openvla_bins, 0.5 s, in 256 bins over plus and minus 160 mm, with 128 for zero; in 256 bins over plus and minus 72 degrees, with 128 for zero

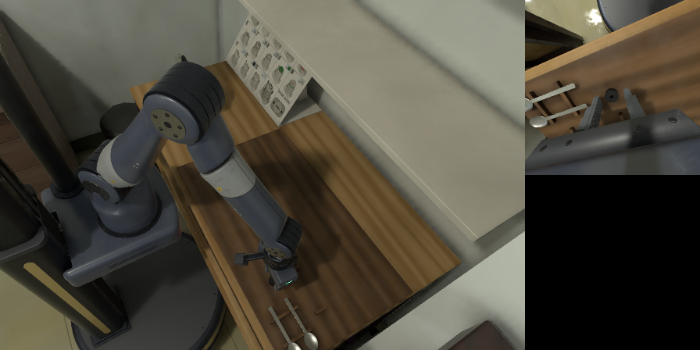R 29 257 896, -6 59 80, -44 -74 51, 42. Base. Camera 907, 7 -59 -80

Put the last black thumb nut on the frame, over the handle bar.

127 135 137 128 128 128 97 128 128 128
